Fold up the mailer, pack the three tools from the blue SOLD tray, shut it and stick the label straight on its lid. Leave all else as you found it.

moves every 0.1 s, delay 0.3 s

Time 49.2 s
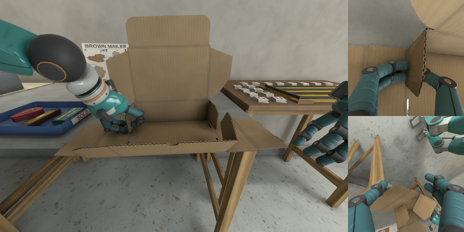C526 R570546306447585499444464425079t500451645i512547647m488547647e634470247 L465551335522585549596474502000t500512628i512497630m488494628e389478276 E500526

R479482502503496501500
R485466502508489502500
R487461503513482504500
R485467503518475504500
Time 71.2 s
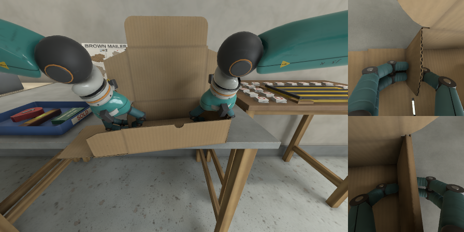C526 R528549344499584554599494510026t500478629i512521631m488522630e595486285 L465552336517584551598479501000t500512630i512497630m488496629e390480277 E500526

R501499500
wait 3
R498500501t500500499i500495500m500495500
R496500500t500499500
Rt500499500i500495500
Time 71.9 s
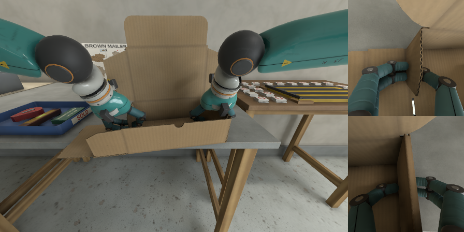C526 R528549344499584554599494510027t500478630i512521631m488522630e596486285 L465552336517584551598479501000t500512630i512497630m488496629e391480277 E500526

Rt500503499i500498499m500499499
R500501501t500510496i500494496m500494497
R501501501t500515492i500489493m500489494
R502501501500500501500t500515492i500488493m500488494
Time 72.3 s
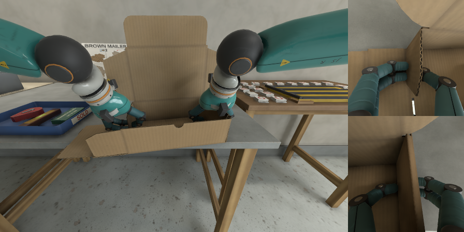C526 R528549344499584554599494510025t500477629i512518631m488519631e595486285 L465552336517584551598479501000t500512630i512497630m488496629e390480277 E500526

R502501501500500502500t500511495i500487494m500488494
R501500501499499503500t500506499i500488495m500488495
R501500501500499504500t500505500i500488495m500488495
R501500501500499504500t500506499i500487494m500487494
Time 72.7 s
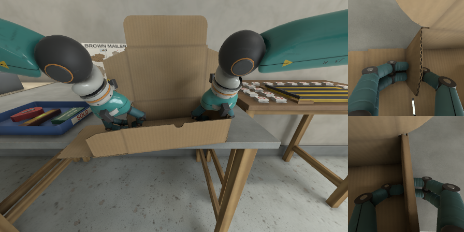C526 R529549344499584554599495509007t500490624i512513628m488514629e596486284 L465552336517584551598479501000t500512630i512497630m488496629e390480277 E500526

R501500501500499503500t500508497i500487493m500486493
Ri500486493
Rt500510496m500486492
hold
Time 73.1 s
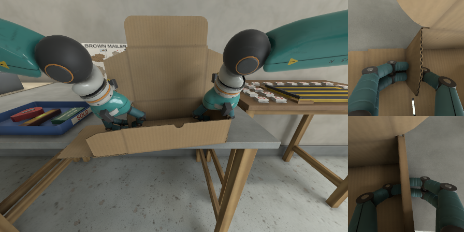C526 R529549344496585553600499510005t500490626i512511630m488512630e598486283 L465552336517584551598479501000t500512630i512497630m488496629e390480277 E500526

Rm500486491
hold
hold
hold
R500507502
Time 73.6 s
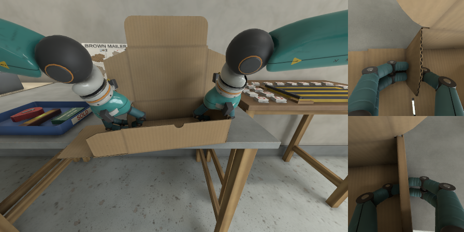C526 R529549344495584554599500510005t500489627i512510631m488511631e599486283 L465552336517584551598479501000t500512630i512497630m488496629e390480277 E500526

R500512502
R500514502
R500515501
R500516501t500512493m500488493
hold
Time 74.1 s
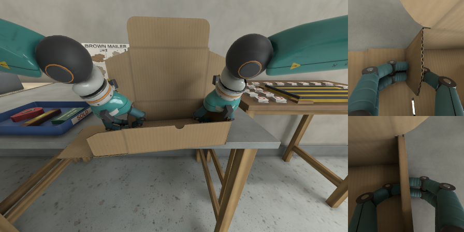C526 R529550344494584554599500511004t500489627i512510631m488511630e598487283 L465552336517584551598479501000t500512630i512497630m488495629e391480277 E500526

hold
R500519501t500509496i500490495m500490495
R500522501t500507497i500491496m500491496
R500522501t500505498i500492497m500493497
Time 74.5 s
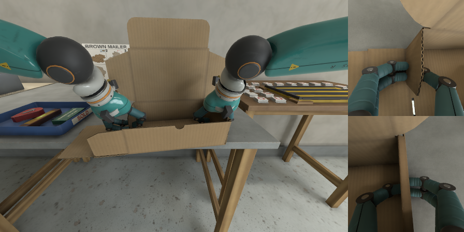C526 R529551344494584554599500511005t500490627i512511630m488511630e598488283 L465552336517584551598479501000t500512630i512497630m488495629e391480277 E500526

Rt500504499i500493497
Rt500503499i500494497m500494497
Ri500494498m500494498
Rm500495498
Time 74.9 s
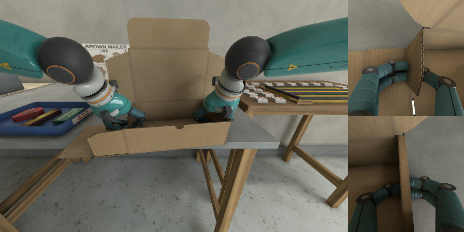C526 R529551345495585553599500511005t500490627i512511630m488512630e598488283 L465552336517584551598479501000t500512630i512497630m488495629e391480278 E500526

Ri500495498
Rt500502500
R500520502504500501500 L500520495
R500519503506500501500 L500520496
